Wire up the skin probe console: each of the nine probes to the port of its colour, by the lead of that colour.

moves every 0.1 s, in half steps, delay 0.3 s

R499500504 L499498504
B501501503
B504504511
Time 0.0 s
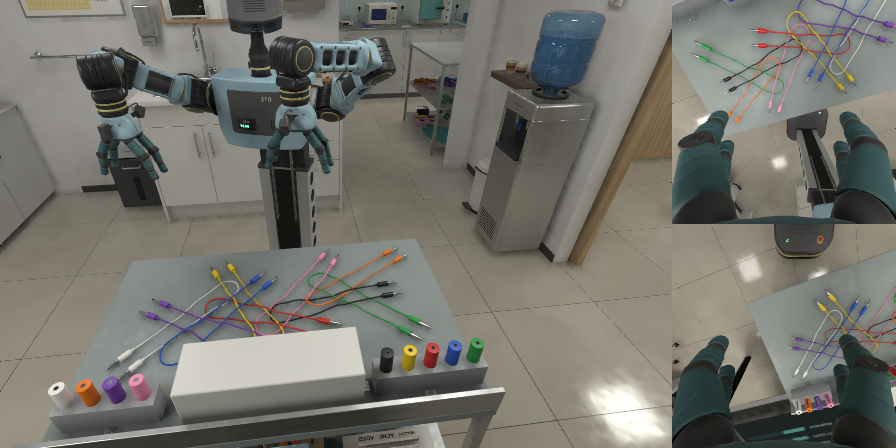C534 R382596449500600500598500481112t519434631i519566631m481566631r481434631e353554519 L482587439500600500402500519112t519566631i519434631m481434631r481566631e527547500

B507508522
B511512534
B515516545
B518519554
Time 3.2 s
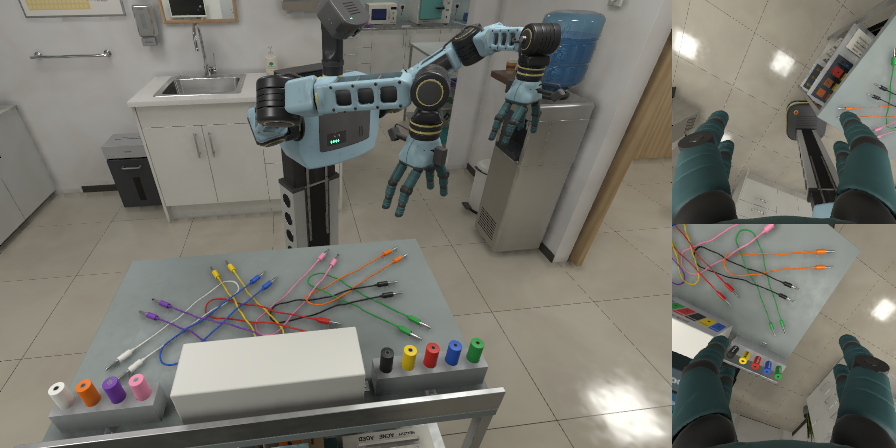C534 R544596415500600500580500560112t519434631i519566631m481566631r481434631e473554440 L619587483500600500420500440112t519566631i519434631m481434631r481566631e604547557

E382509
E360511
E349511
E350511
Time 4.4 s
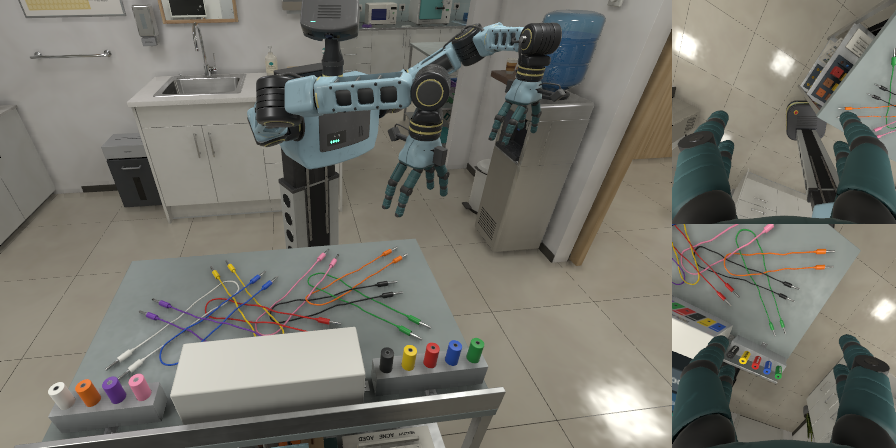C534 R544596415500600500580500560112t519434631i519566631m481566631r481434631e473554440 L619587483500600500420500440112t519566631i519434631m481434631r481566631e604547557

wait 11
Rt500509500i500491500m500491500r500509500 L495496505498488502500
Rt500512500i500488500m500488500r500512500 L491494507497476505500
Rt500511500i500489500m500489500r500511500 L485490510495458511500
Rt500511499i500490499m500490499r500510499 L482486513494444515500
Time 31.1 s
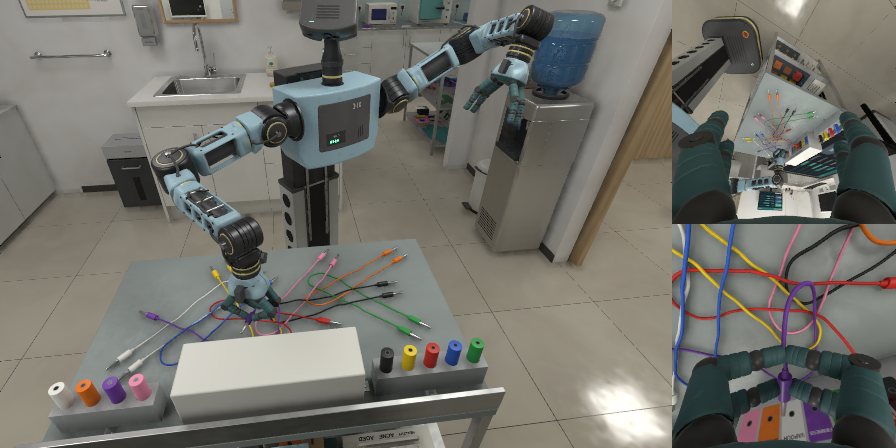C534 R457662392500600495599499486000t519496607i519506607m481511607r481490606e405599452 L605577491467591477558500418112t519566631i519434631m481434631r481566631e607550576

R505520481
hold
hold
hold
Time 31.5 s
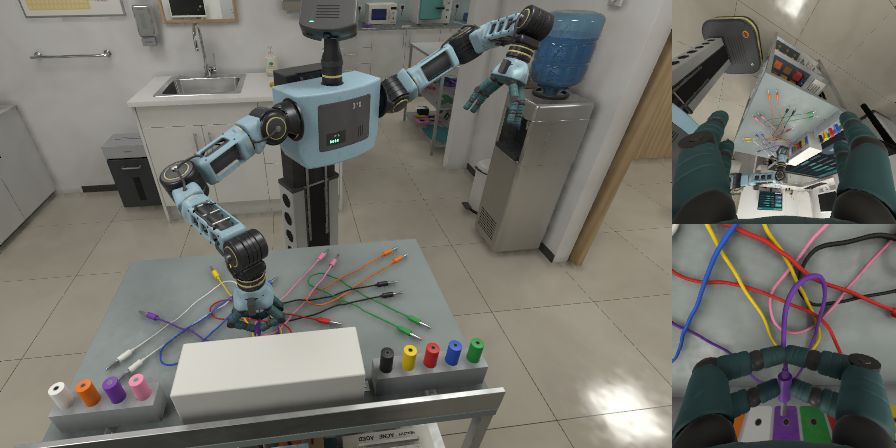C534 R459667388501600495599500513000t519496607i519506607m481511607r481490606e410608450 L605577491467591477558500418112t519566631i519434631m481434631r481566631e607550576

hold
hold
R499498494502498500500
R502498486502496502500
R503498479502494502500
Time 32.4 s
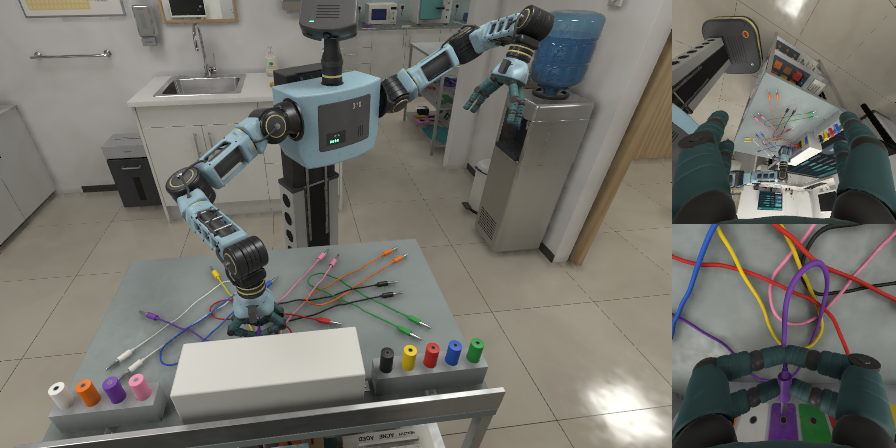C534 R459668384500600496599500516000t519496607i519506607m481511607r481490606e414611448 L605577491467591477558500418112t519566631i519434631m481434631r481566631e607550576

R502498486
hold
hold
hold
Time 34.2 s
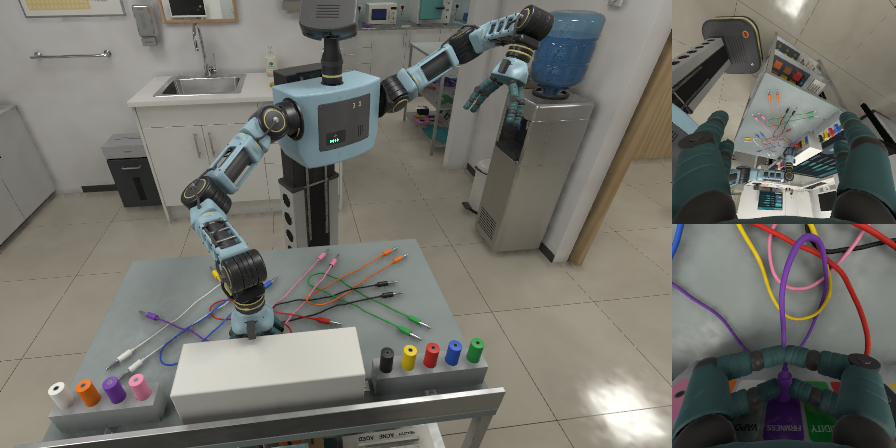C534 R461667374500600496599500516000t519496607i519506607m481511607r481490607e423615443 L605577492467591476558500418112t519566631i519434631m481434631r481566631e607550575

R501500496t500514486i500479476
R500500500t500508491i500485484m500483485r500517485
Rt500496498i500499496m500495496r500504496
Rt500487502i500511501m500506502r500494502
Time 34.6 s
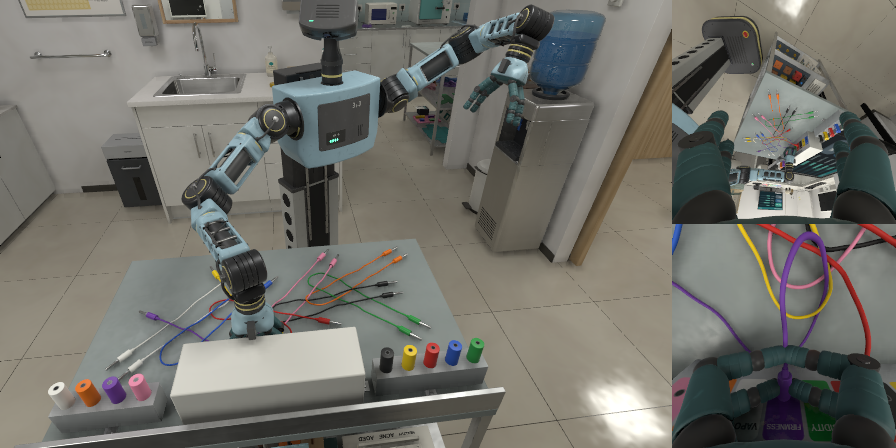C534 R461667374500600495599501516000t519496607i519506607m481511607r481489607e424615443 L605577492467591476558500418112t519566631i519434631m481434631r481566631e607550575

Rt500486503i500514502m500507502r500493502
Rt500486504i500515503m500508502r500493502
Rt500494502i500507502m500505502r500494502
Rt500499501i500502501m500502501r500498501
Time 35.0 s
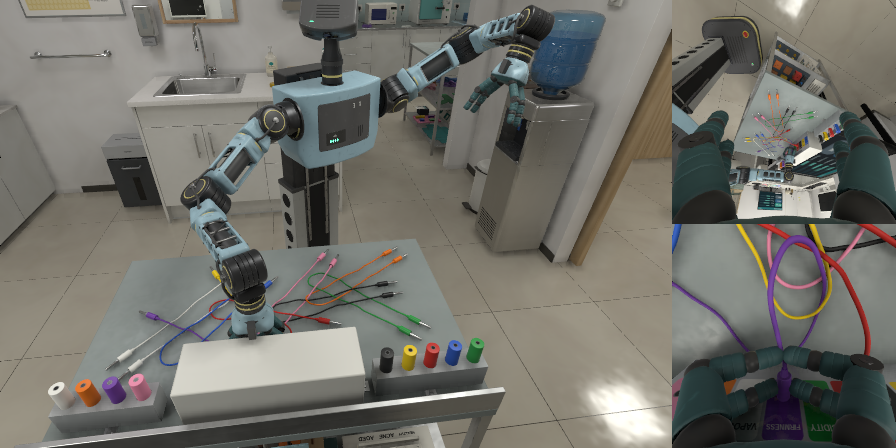C534 R461667374500600495599500516004t519489607i519510607m481513607r481486608e423615444 L605577492467591476558500418112t519566631i519434631m481434631r481566631e607550575

Rt500502500i500499500
Rm500499500r500501500
hold
hold
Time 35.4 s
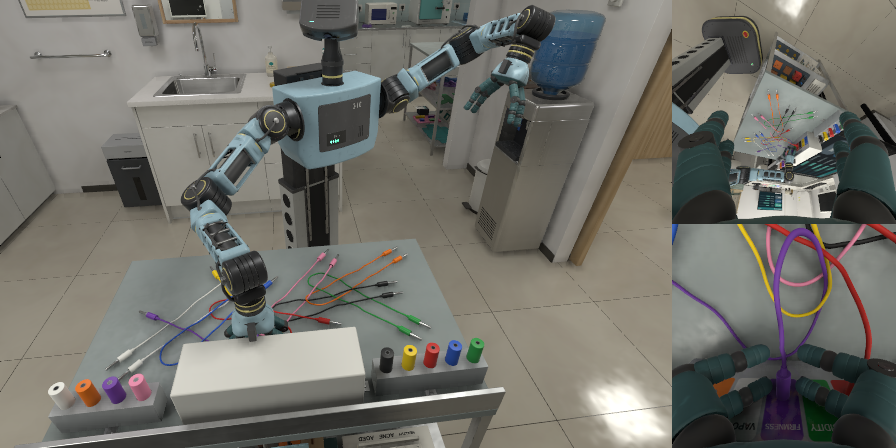C534 R461668374500600496599500516022t519481610i519519609m481519609r481481609e423615443 L605577491467591477558500418112t519566631i519434631m481434631r481566631e607550576

R500494502 L500496502
R498482502e502486500 L499484504e499484496
R498464502e502468498 L499466504e499466496
R498446502e502452498 L499446504e499450496
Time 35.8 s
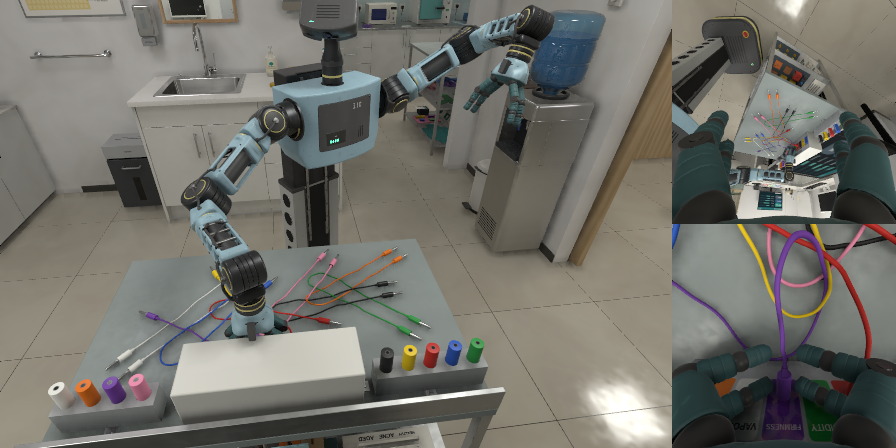C534 R461668374500600496599500516020t519482609i519518609m481518609r481481609e423615443 L605577491467591477558500418112t519566631i519434631m481434631r481566631e607550576

R501436504e502446498 L501436504e499444494
R501438504e504446497 L500438502e499444494
R501440504e504446497 L500442502e499444496
R500444502e504446497 L498446502e499446496
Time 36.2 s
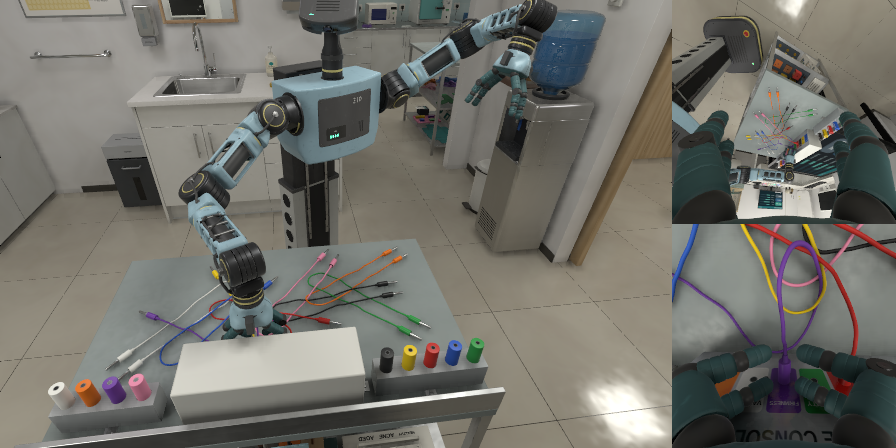C534 R461660374500600495599500516020t519482609i519518609m481518609r481481609e423608443 L605569492467591477558500418112t519566631i519434631m481434631r481566631e606543575

R498448502e504450499 L498450502e500448498
R498460502e504454499 L498460502e502452500
Re504470499 Le502468500
hold
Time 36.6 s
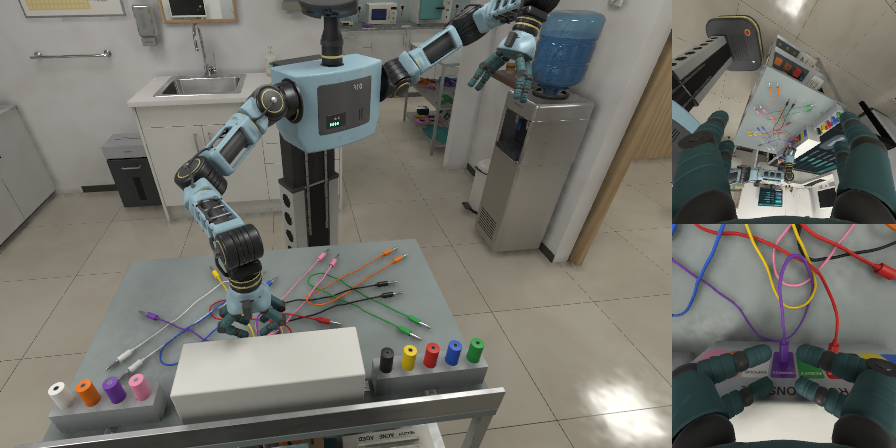C534 R461650374500600495599500516020t519482609i519518609m481518609r481481609e423599443 L605560491467591477558500418112t519566631i519434631m481434631r481566631e606534575

hold
hold
L501498504
hold
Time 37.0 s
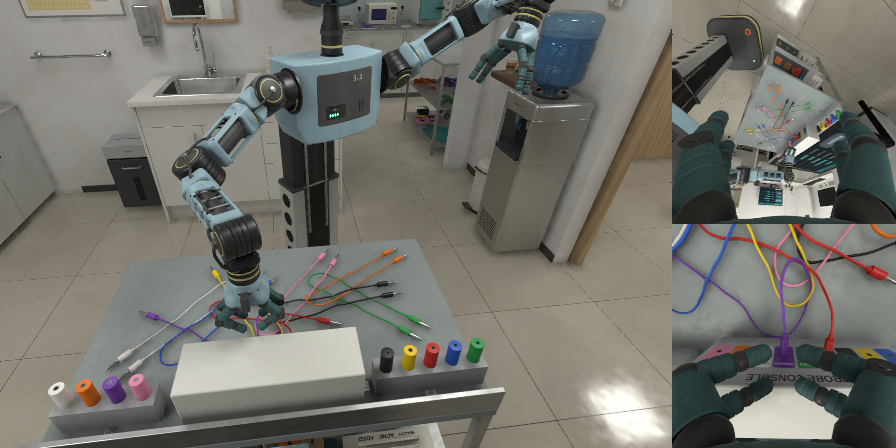C534 R461648374500600496599500516020t519482609i519518609m481518609r481481609e423595443 L605557491467591477558500418112t519566631i519434631m481434631r481566631e607530576

hold
R499494506500508500500
R499490508500520498500
R498486516500540498500
R497486525502560498500
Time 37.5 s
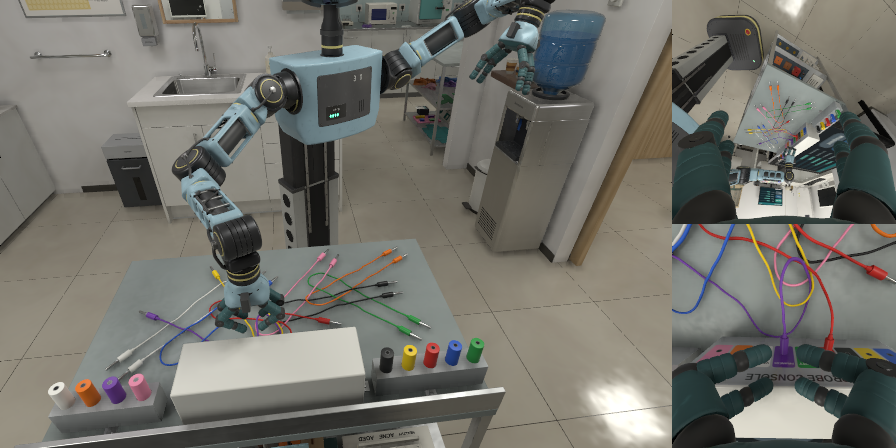C534 R461648374500600496599500516020t519482609i519518609m481518609r481481609e423595443 L605557491467591477558500418112t519566631i519434631m481434631r481566631e607530576

R497488535502576498500
R496490543502584498500
R495494549501588496500
R493496551501590496500
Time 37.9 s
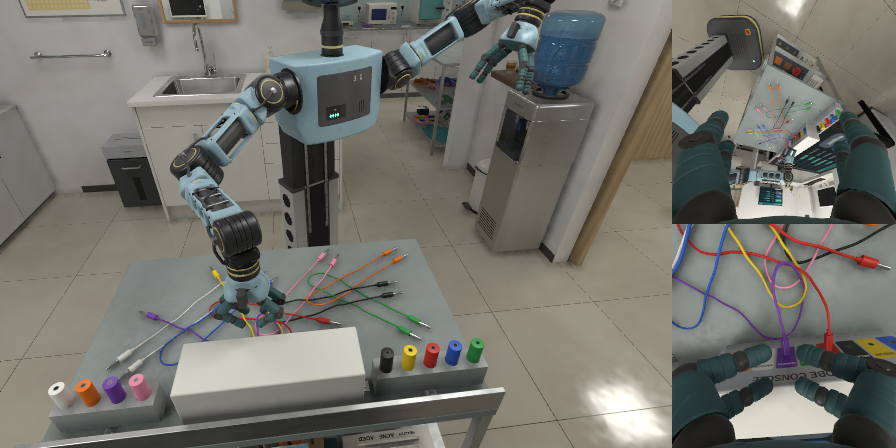C534 R460646376500600496600499491020t519482609i519518609m481518609r481481609e420595445 L605557491467591477558500418112t519566631i519434631m481434631r481566631e607530576

R494498555501590496500
R494500557504592497500
R494502559504592497500
R494504559504592497500e474510532
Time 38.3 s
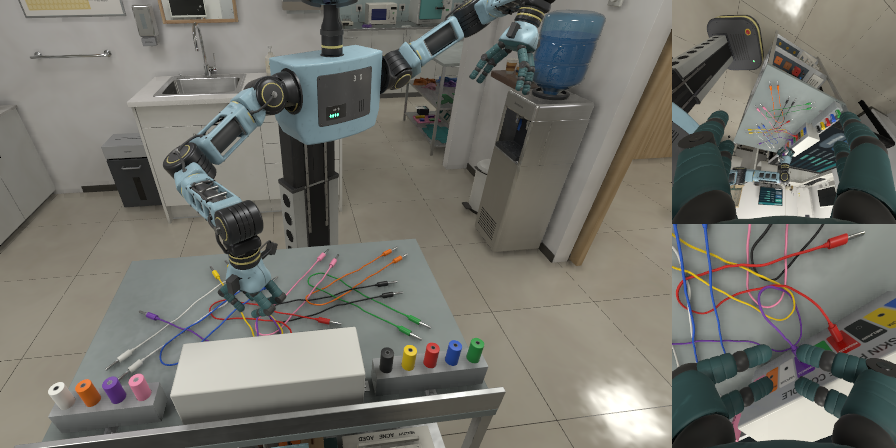C534 R460645383500600496586497449020t519482609i519518609m481518609r481481609e415594448 L605557491467591477558500418112t519566631i519434631m481434631r481566631e607530576

R492504560502590498500e477516536
R492506560502590498500
R492508562502592498500
R492508562502592498500
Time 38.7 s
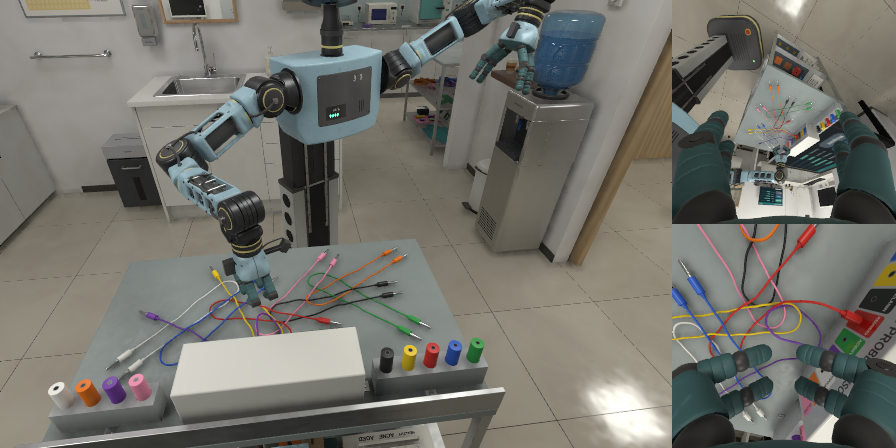C534 R459646394500600497542497409020t519482609i519518609m481518609r481482609e409595455 L605557491467591477558500418112t519566631i519434631m481434631r481566631e607530576

R492510562502592498500
R494510559502590498500
R494512559502590500500
R494512559504590499500e490522544
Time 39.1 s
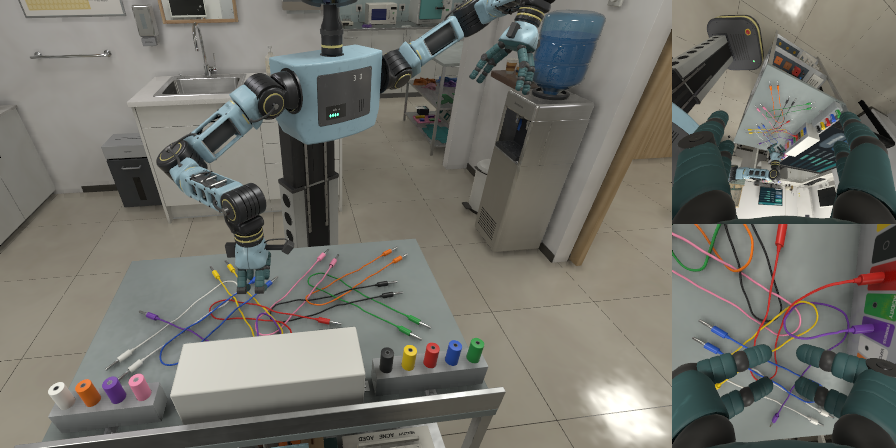C534 R458647403500600497496497400020t519482609i519518609m481518609r481482609e406599461 L605557491467591477558500418112t519566631i519434631m481434631r481566631e607530576

R494514559504592499500e490518544
R494514559502592500500e484508543
R494516557502592500500e488512544
R494518555502590500500e495520549
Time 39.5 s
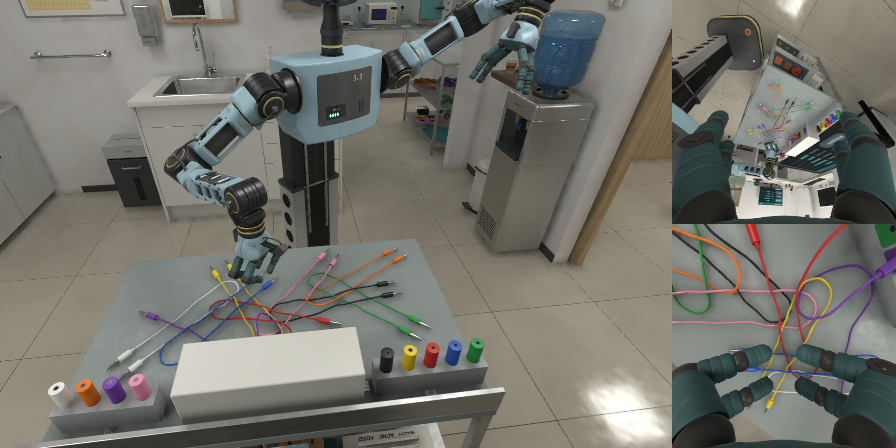C534 R457649412500600498446498416020t519482609i519518609m481518609r481482609e405606470 L605557491467591477558500418112t519566631i519434631m481434631r481566631e607530576

R494520555502590500500e494516547
R493522553502590500500e494514547
R495524551502592500500e501518548
R494526547502592500500e511528553
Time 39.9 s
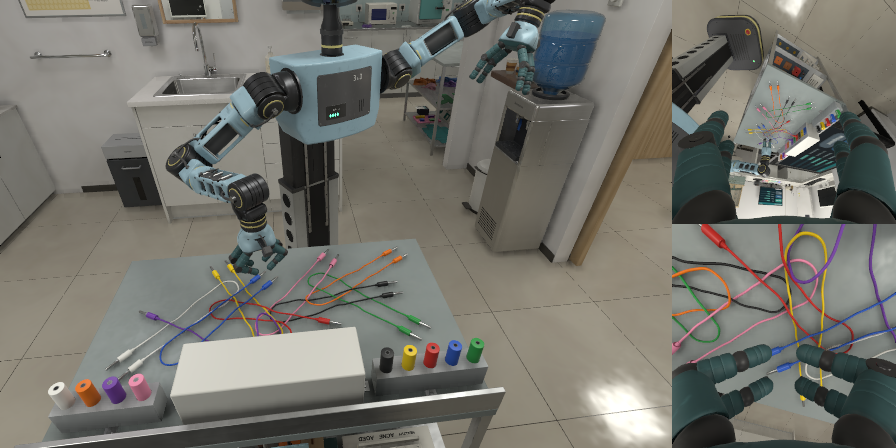C534 R456652423500600499408500462020t519482609i519518609m481518609r481482609e403609480 L605557491467591477558500418112t519566631i519434631m481434631r481566631e607530576

R495530539502588500500e519534552
R498534531502582500500e529540550
R499538522502566500500e534540544
R500542514500542502500
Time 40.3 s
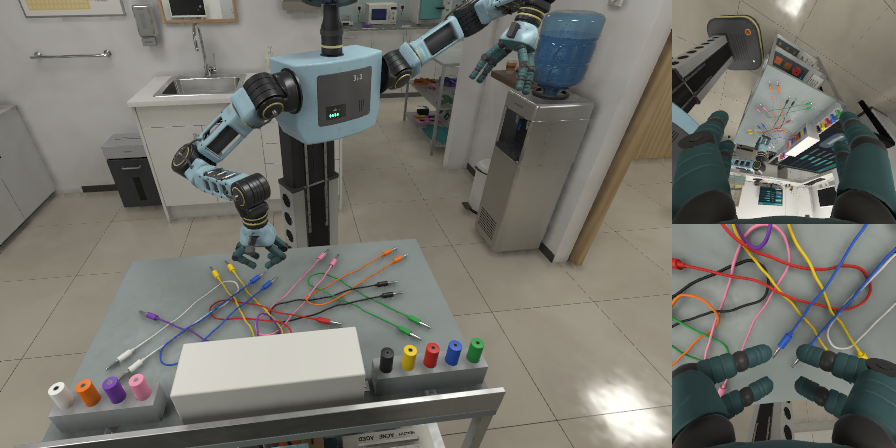C534 R455656430500600499400500508020t519482609i519518609m481518609r481482609e403611487 L605557491467591477558500418112t519566631i519434631m481434631r481566631e607530575

R499536506500520502500
R498522502
hold
hold
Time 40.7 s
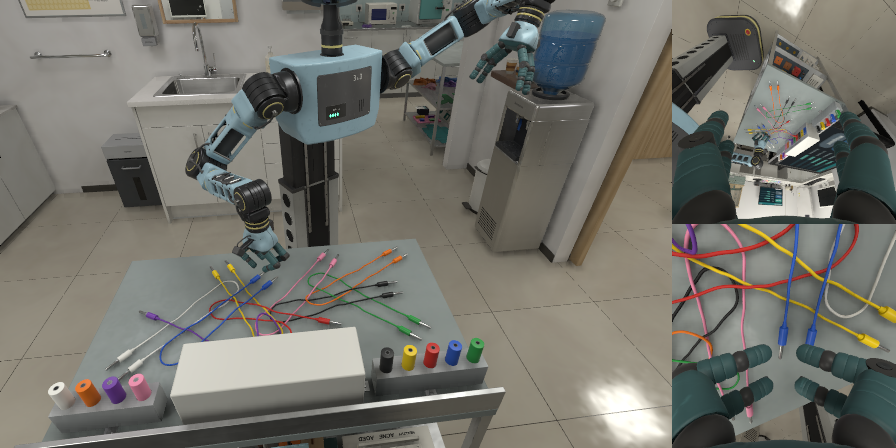C534 R455662434501600500412500547020t519482609i519518609m481518609r481482609e408618495 L605557491467591477558500418112t519566631i519434631m481434631r481566631e607530575

hold
R495514495500504500500
R492532485500506500500
R487552476500508498500
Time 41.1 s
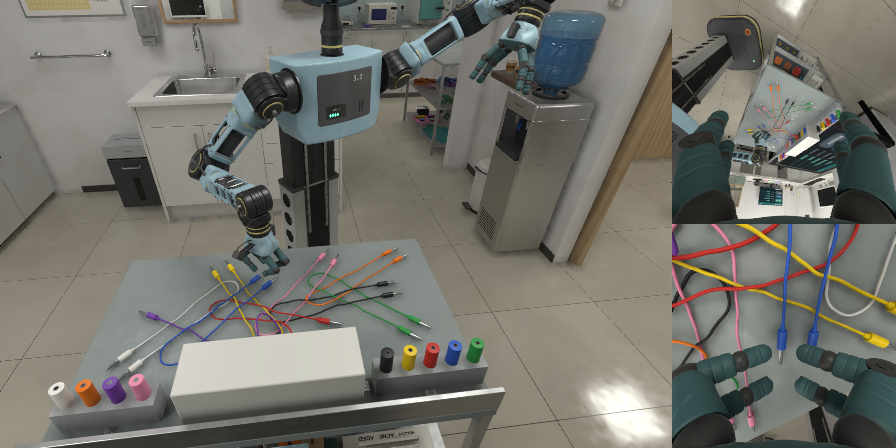C534 R455665435500600500413500550020t519482609i519518609m481518609r481482609e409618495 L605557491467591477558500418112t519566631i519434631m481434631r481566631e607530575

R484562472498510498500
R487560478
R490550487
R495538497498502500500
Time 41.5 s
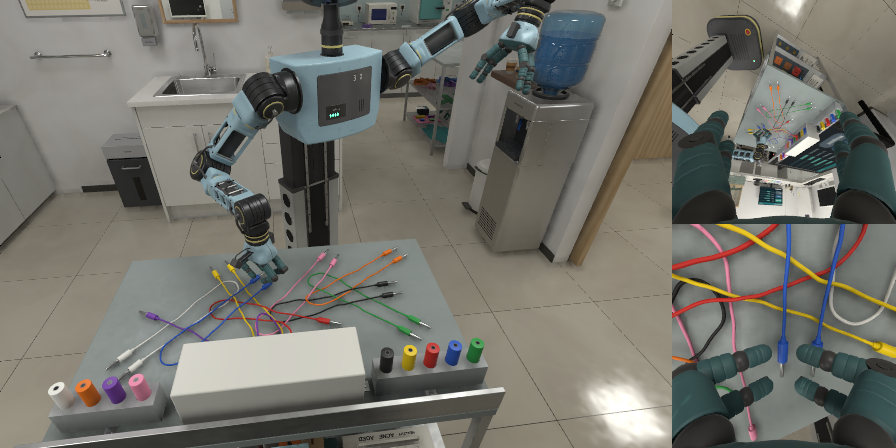C534 R453671432500600501415500553020t519482609i519518609m481518609r481482609e410619495 L605557491467591476558500418112t519566631i519434631m481434631r481566631e607530575

R498526500
R500516502
hold
hold
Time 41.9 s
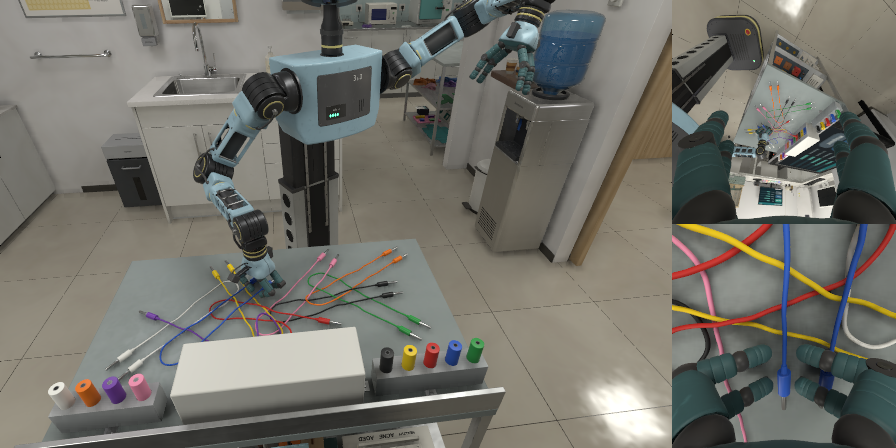C534 R452680429501600500417500555020t519482609i519518609m481518609r481482609e412621495 L605557491467591477558500418112t519566631i519434631m481434631r481566631e607530575

hold
Rt500505500i500495500m500495500r500505500
hold
hold
Rt500504501i500496501m500496501r500504501
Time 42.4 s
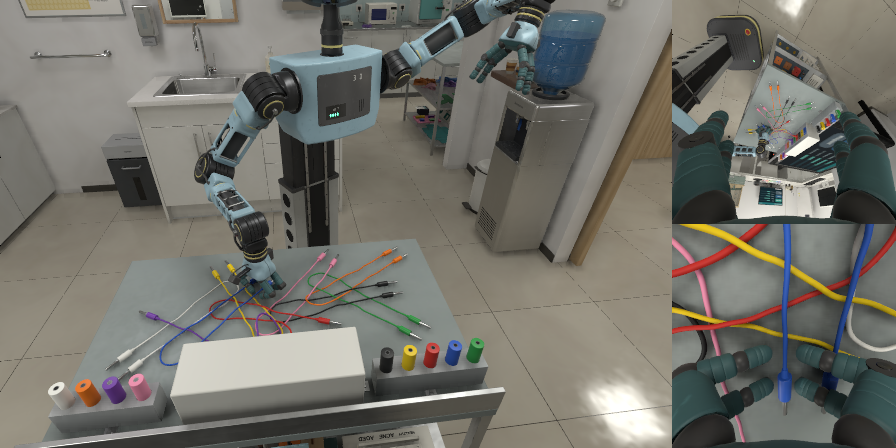C534 R452680429501600499417501556019t519483609i519518609m481518609r481482609e412621495 L605557492467591476558500418112t519566631i519434631m481434631r481566631e607530575

Rt500504501i500496501m500501501r500499501
Rt500504501i500496501
Rt500505500i500495500
Rt500505500i500495500
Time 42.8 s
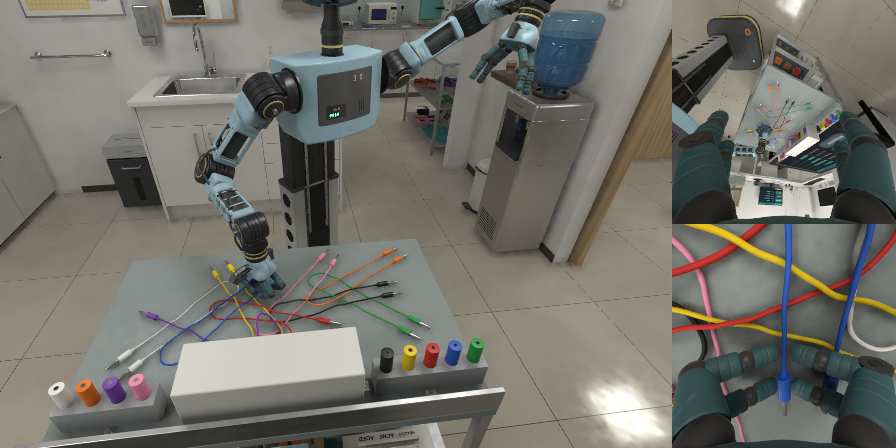C534 R452680429501600499417501556006t519489609i519512609m481513609r481486609e412621495 L605557492467591476558500418112t519566631i519434631m481434631r481566631e607530575

Rt500505500i500495500
Rt500503498i500495497m500495497r500505497
Rt500510491i500485487m500484488r500517488
Rt500515484i500477475m500476477r500524477
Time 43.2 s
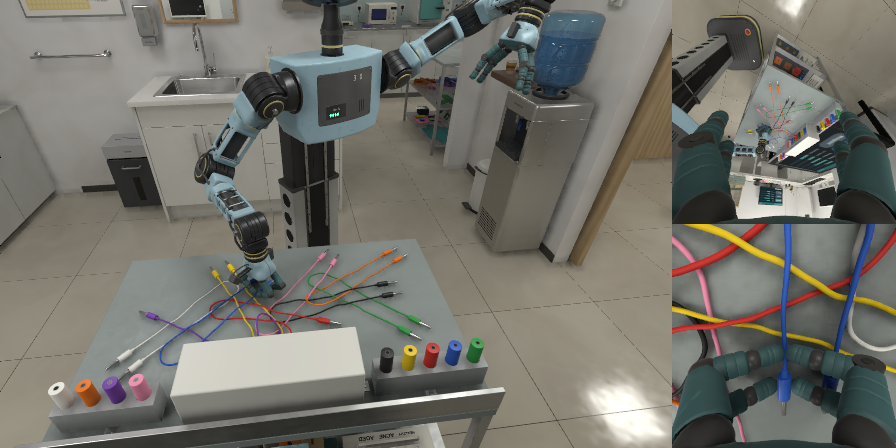C534 R452680429500600499417501556000t519493609i519509609m481514609r481485609e412621495 L605557492467591476558500418112t519566631i519434631m481434631r481566631e607530575

Rt500517482i500476473m500476475r500523475
Rt500516484i500477475m500477476
R498498502t500514487i500480478
R498484502500496500500r500522477e491492493
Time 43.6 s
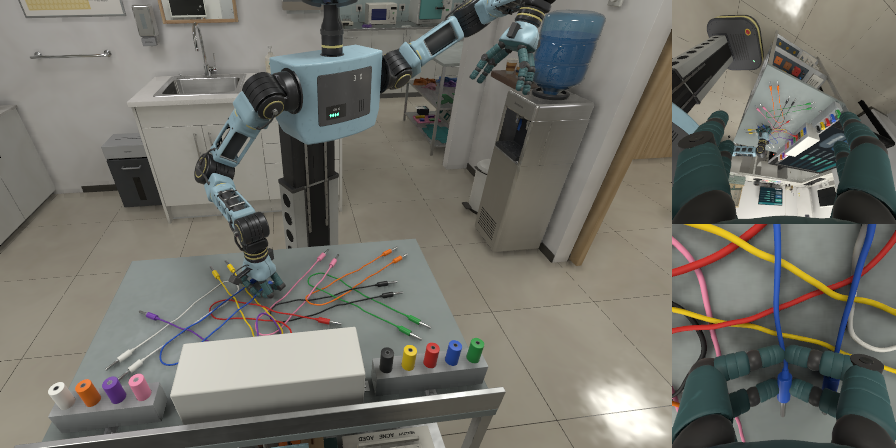C534 R452681429500600499417501556000t519495607i519506607m481511607r481489607e412621495 L605557491467591477558500418112t519566631i519434631m481434631r481566631e607530575

R498466500500490500500
R500452500500470500500
R504448499500450500500
R510450497498430500500
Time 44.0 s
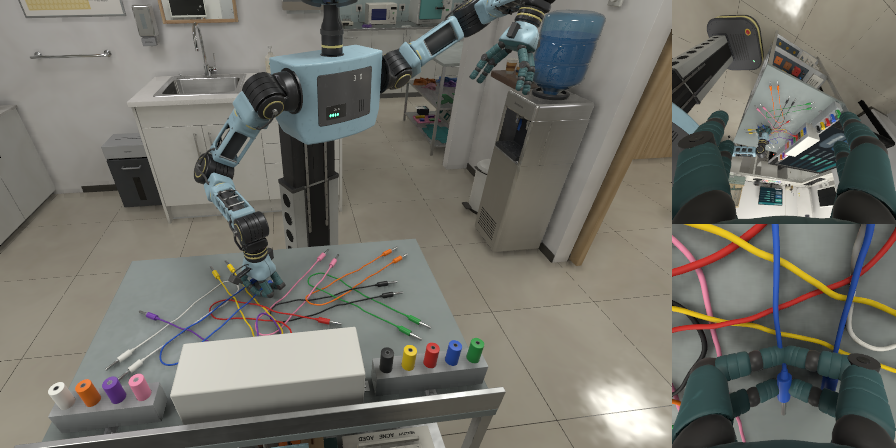C534 R452680429501600500416501555000t519495606i519505606m481511607r481489607e412621495 L605557491467591477558500418112t519566631i519434631m481434631r481566631e607530575

R514456496498418500500e468462458
R517462494498412500500e469458454
R521466491498410500500
R525470491500410500500
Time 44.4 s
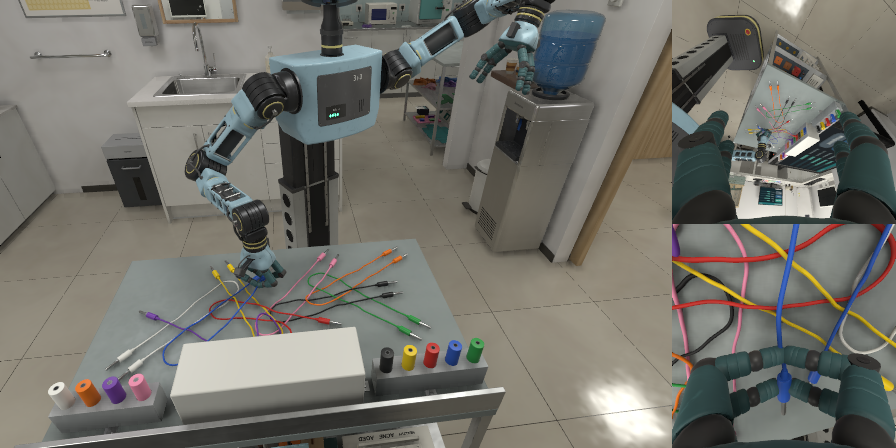C534 R453671429500600499404501528000t519495606i519505606m481511607r481489607e408617492 L605557491467591477558500418112t519566631i519434631m481434631r481566631e607530575

R527474488500410500500
R531476488498410500500
R532478485498412500500
R534480485498412500500e498462440
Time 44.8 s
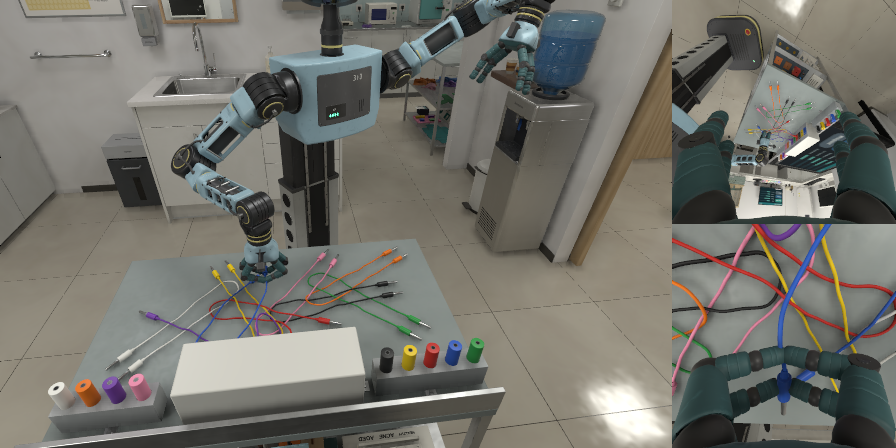C534 R457666427500600499403500475000t519495606i519505606m481511607r481489607e403610484 L605557491467591477558500418112t519566631i519434631m481434631r481566631e607530575

R536482485498412500500
R538484483498410500500
R540486482498410500500
R542486480498410502500
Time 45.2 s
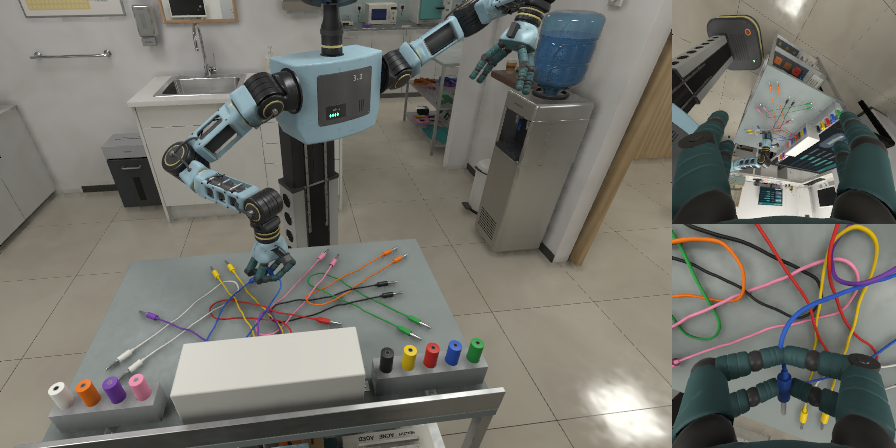C534 R463662424500600498429498430000t519495606i519505606m481511607r481489607e402605474 L605557491467591477558500418112t519566631i519434631m481434631r481566631e607530576

R544486480498412502500
R547488477498412502500
R549490475498412500500
R551490475498410500500
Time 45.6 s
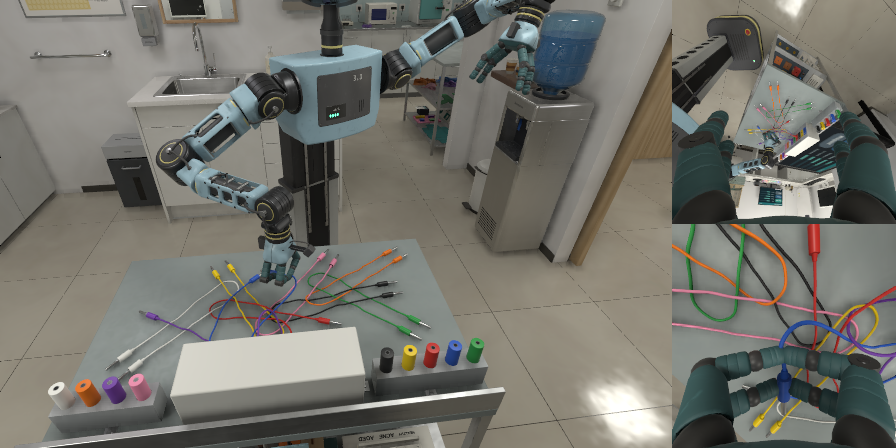C534 R470660421500600497474497403000t519495606i519505606m481511607r481489607e404599464 L605557491467591477558500418112t519566631i519434631m481434631r481566631e607530576

R551492473498410502500
R553494473498410502500
R556496470498410502500
R558498468498410502500
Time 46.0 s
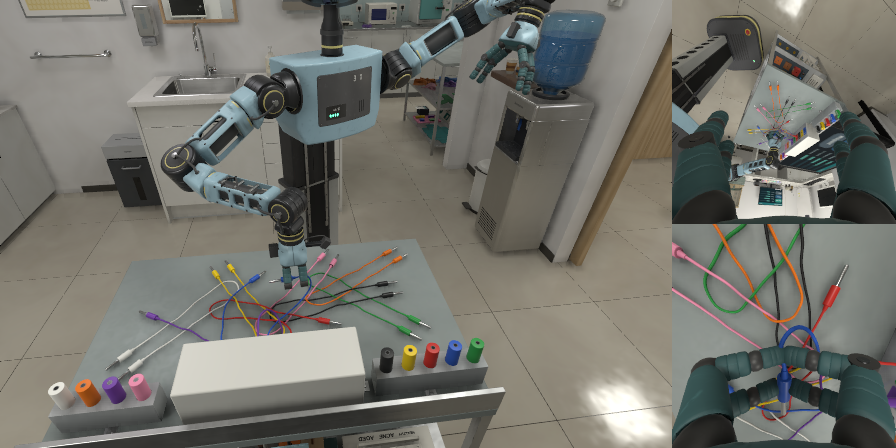C534 R478659416501600496526496403000t519495606i519505606m481511607r481489607e410599456 L605557491467591477558500418112t519566631i519434631m481434631r481566631e607530576

R560500464496410503500
R559502462496410503500
R561506457496410503500
R558512456496410503500
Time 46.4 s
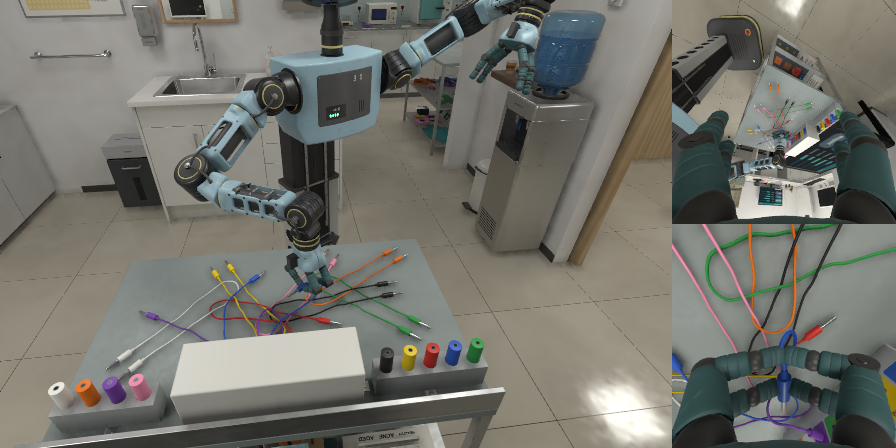C534 R489658410501600496576497435000t519495606i519505606m481511607r481489607e422604450 L605557491467591477558500418112t519566631i519434631m481434631r481566631e607530576

R556518450497412505500
R546526449496420503500
R534532451496434503500
R519534459496456501500
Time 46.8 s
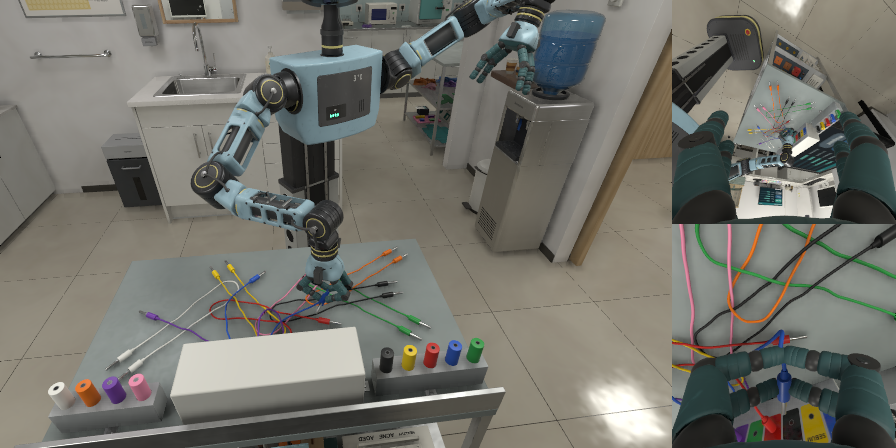C534 R499660402501600495598498482000t519495606i519505606m481511607r481489607e433606445 L605557491467591476558500418112t519566631i519434631m481434631r481566631e607530576

R510530466
R503520479498492500500
hold
R498502498
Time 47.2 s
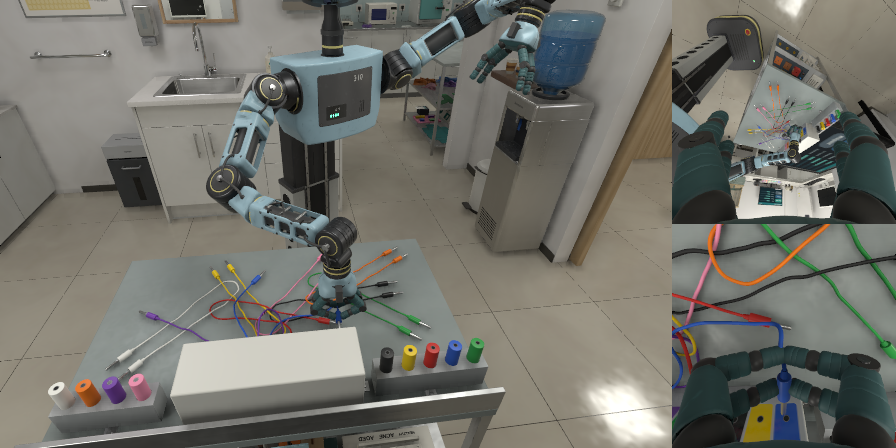C534 R504665395501600494599500511000t519495606i519505606m481511607r481489607e440606443 L605557491467591476558500418112t519566631i519434631m481434631r481566631e607530576

hold
hold
hold
hold
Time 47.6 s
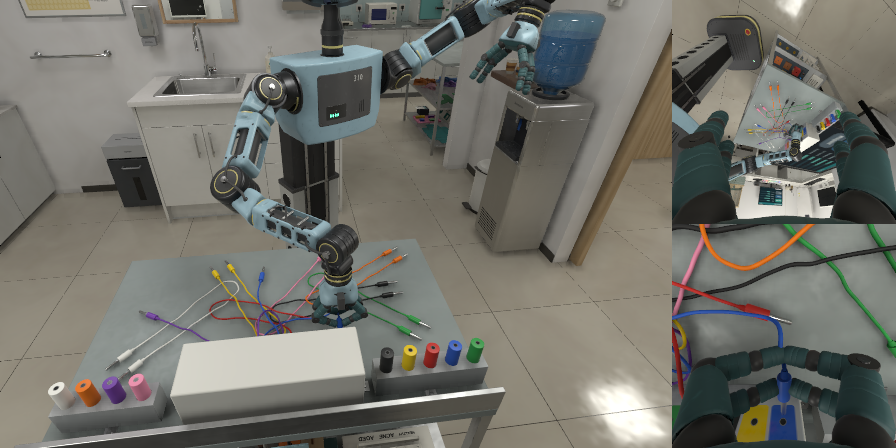C534 R504667393501600494599500513000t519495606i519505606m481511607r481489607e442606442 L605557491467591476558500418112t519566631i519434631m481434631r481566631e607530576

R498500500
hold
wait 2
R497500494498496500500
R498500486498494498500
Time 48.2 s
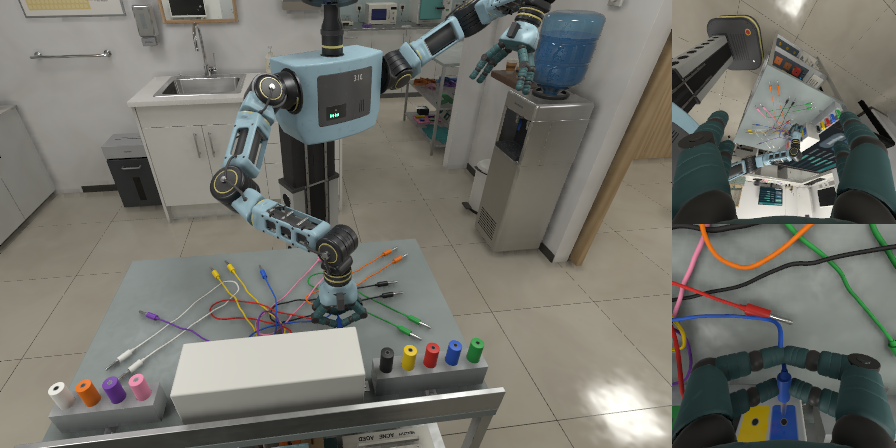C534 R504667393501600494599500513000t519495606i519505606m481511607r481489607e442606442 L605557491467591477558500418112t519566631i519434631m481434631r481566631e607530576

R499500480498494498500
R499500480i500480478
R502498482
R502498484
R502498484
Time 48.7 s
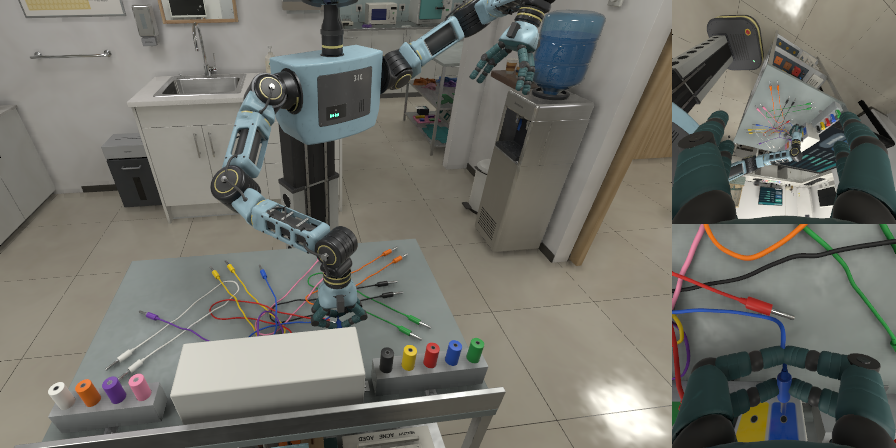C534 R504668390502600493599500516000t519496606i519505606m481511607r481489607e444606442 L605557491467591476558500418112t519566631i519434631m481434631r481566631e607530576

R500498486
hold
R499498496
hold
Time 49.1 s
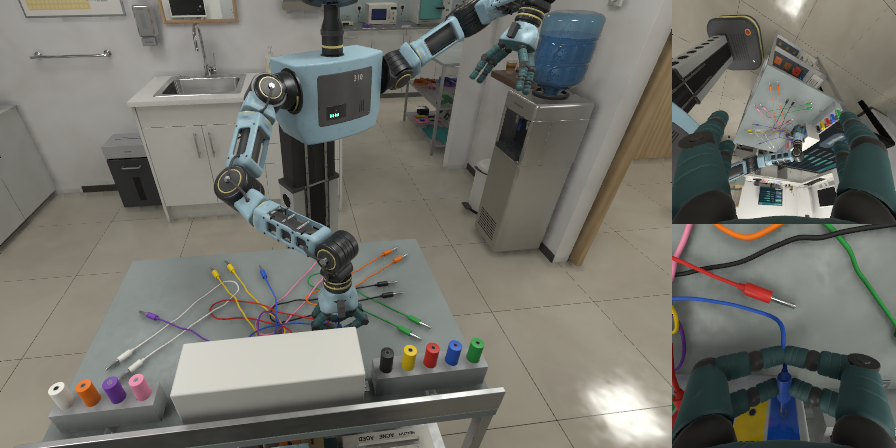C534 R504668387502600493599499516000t519496606i519505606m481511607r481489607e445606441 L605557491467591477558500418112t519566631i519434631m481434631r481566631e607530576

hold
hold
hold
hold
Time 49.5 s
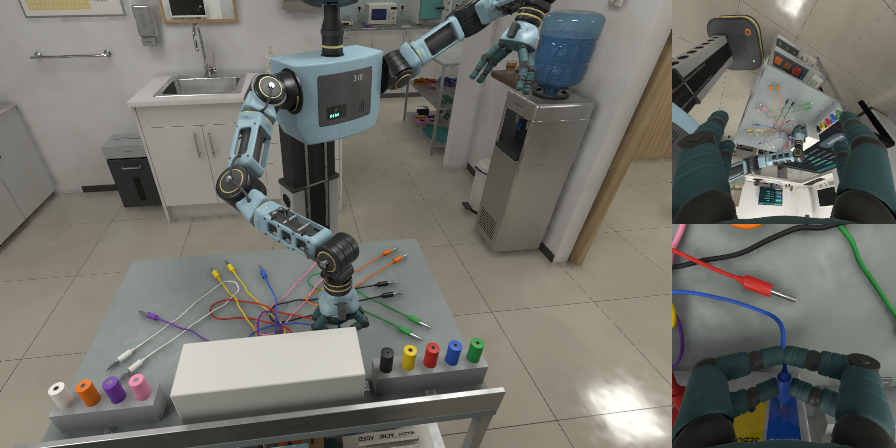C534 R504668386502600493599499516000t519496606i519505606m481511607r481489607e446605441 L605557491467591477558500418112t519566631i519434631m481434631r481566631e607530576

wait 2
R499498494
R500498486
R501498480
R501498478
R502498473
R502498473
R502498473
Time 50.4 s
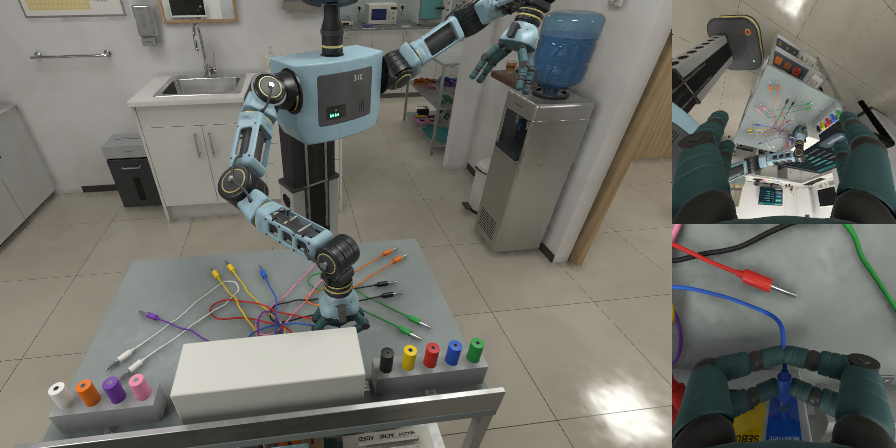C534 R505668384502600493599499516000t519496606i519505606m481511607r481489607e449605440 L605557492467591476558500418112t519566631i519434631m481434631r481566631e607530576

R500498474
R501498480
hold
hold
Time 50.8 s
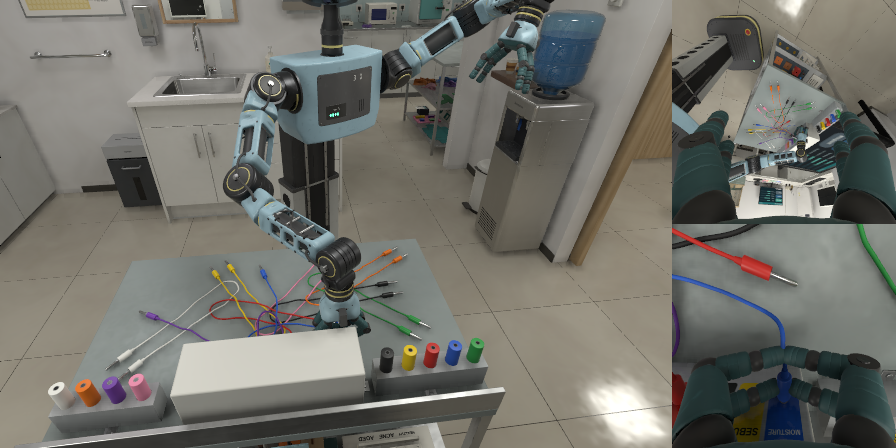C534 R505668381502600493599500516000t519496606i519505606m481511607r481489607e451604440 L605557492467591476558500418112t519566631i519434631m481434631r481566631e607530576

hold
hold
hold
R499496496t500512489i500482481m500479480r500521480
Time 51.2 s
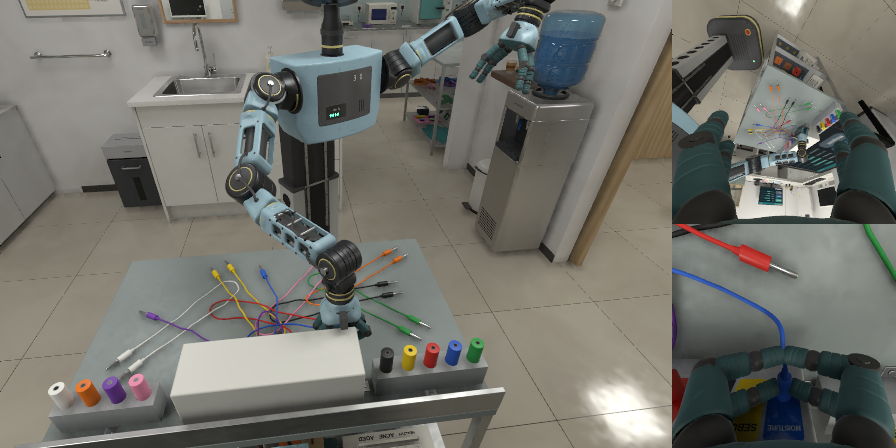C534 R505668380502600492599500516000t519496606i519505606m481511607r481489607e453604439 L605557492467591476558500418112t519566631i519434631m481434631r481566631e607530575

R498496498t500503496i500492492m500488490r500512490
Rt500491501i500507500m500501499r500499499
Rt500487503i500513503m500507502r500493502
Rt500486503i500514503m500507502r500493502
R498496502i500513503m500507502r500493501
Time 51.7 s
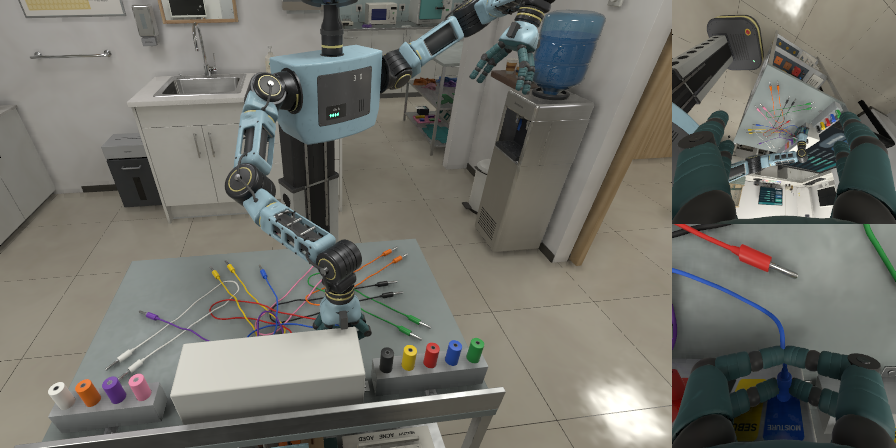C534 R505668380502600492599500516000t519493606i519506606m481512607r481488608e452604439 L605557492467591476558500418112t519566631i519434631m481434631r481566631e607530575

R497476508t500497501i500505501m500503501r500497501
R494450513500504500500t500501500i500501500
R484416514502510500500i500498500m500499500r500501500
R467392511504518499500
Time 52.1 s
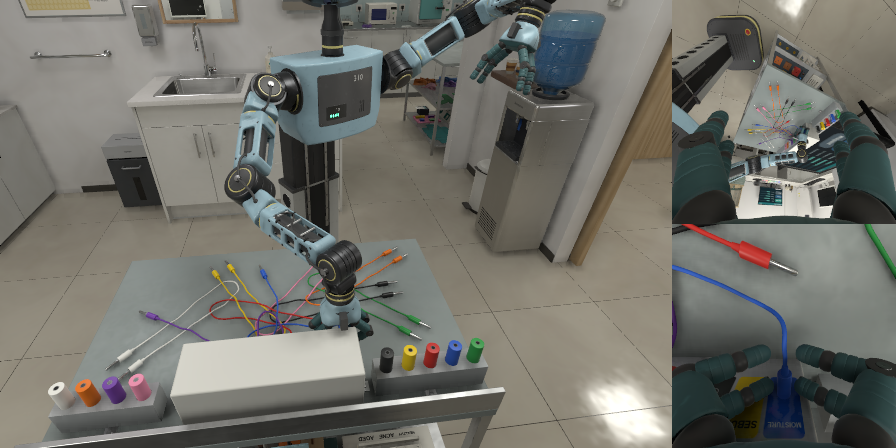C534 R505667379502600493599500516023t519480609i519519609m481518609r481481609e452604439 L605557491467591477558500418112t519566631i519434631m481434631r481566631e607530576

R440382506504522499500
R411384500504526499500
R384402496504528499500
R368420492506528499500
